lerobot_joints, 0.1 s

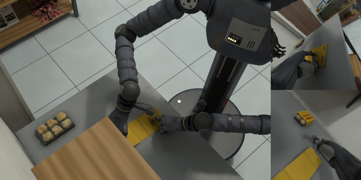R joints 22 44 -29 106 28 -75 42, 537 -295 91, -5 2 -100, 99 -16 -5, 0, tips 64 96 80, 23 81 105, 5 84 111, -14 78 106, -32 68 91. L joints 33 11 -72 88 47 -42 -24, 395 -154 -1, 12 -19 -97, -8 98 -20, 0, tips 32 -78 94, 27 -109 122, 5 -40 64, -10 -38 59, -22 -38 55. Torso joints 780. Base. Camera 988 -32 1309, -47 -21 -86, -43 90 1
{"right_j1.pos": 21.8, "right_j2.pos": 44.4, "right_j3.pos": -28.7, "right_j4.pos": 106.2, "right_j5.pos": 27.9, "right_j6.pos": -75.5, "right_j7.pos": 42.2, "right_grip.pos": 0, "right_thumb_x.pos": 64.2, "right_thumb_y.pos": 95.8, "right_thumb_z.pos": 79.6, "right_index_x.pos": 23.1, "right_index_y.pos": 80.8, "right_index_z.pos": 105.0, "right_middle_x.pos": 5.3, "right_middle_y.pos": 84.2, "right_middle_z.pos": 111.1, "right_ring_x.pos": -13.5, "right_ring_y.pos": 78.1, "right_ring_z.pos": 106.1, "right_little_x.pos": -32.2, "right_little_y.pos": 68.3, "right_little_z.pos": 90.9, "left_j1.pos": 33.0, "left_j2.pos": 10.9, "left_j3.pos": -72.0, "left_j4.pos": 88.2, "left_j5.pos": 47.0, "left_j6.pos": -42.0, "left_j7.pos": -24.3, "left_grip.pos": 0, "left_thumb_x.pos": 32.3, "left_thumb_y.pos": -78.2, "left_thumb_z.pos": 94.4, "left_index_x.pos": 27.5, "left_index_y.pos": -108.9, "left_index_z.pos": 121.8, "left_middle_x.pos": 5.4, "left_middle_y.pos": -40.2, "left_middle_z.pos": 63.9, "left_ring_x.pos": -10.1, "left_ring_y.pos": -37.7, "left_ring_z.pos": 58.8, "left_little_x.pos": -22.3, "left_little_y.pos": -37.7, "left_little_z.pos": 54.8, "t1.pos": 779.8, "forward.pos": 0.0, "left.pos": 0.0, "turn_left.pos": 0.0}

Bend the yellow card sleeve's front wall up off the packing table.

{"right_j1.pos": 21.9, "right_j2.pos": 44.2, "right_j3.pos": -28.2, "right_j4.pos": 104.8, "right_j5.pos": 28.3, "right_j6.pos": -74.0, "right_j7.pos": 41.9, "right_grip.pos": 0, "right_thumb_x.pos": 64.5, "right_thumb_y.pos": 96.2, "right_thumb_z.pos": 79.7, "right_index_x.pos": 22.8, "right_index_y.pos": 81.0, "right_index_z.pos": 105.3, "right_middle_x.pos": 5.3, "right_middle_y.pos": 84.4, "right_middle_z.pos": 111.1, "right_ring_x.pos": -13.5, "right_ring_y.pos": 77.9, "right_ring_z.pos": 106.0, "right_little_x.pos": -32.2, "right_little_y.pos": 68.2, "right_little_z.pos": 90.8, "left_j1.pos": 33.2, "left_j2.pos": 9.8, "left_j3.pos": -72.7, "left_j4.pos": 86.4, "left_j5.pos": 45.0, "left_j6.pos": -44.2, "left_j7.pos": -23.2, "left_grip.pos": 0, "left_thumb_x.pos": 32.7, "left_thumb_y.pos": -77.7, "left_thumb_z.pos": 94.5, "left_index_x.pos": 27.4, "left_index_y.pos": -94.8, "left_index_z.pos": 125.8, "left_middle_x.pos": 5.4, "left_middle_y.pos": -39.8, "left_middle_z.pos": 63.4, "left_ring_x.pos": -10.0, "left_ring_y.pos": -36.8, "left_ring_z.pos": 59.3, "left_little_x.pos": -21.9, "left_little_y.pos": -37.4, "left_little_z.pos": 55.3, "t1.pos": 779.1, "forward.pos": 0.2, "left.pos": 0.0, "turn_left.pos": 0.0}
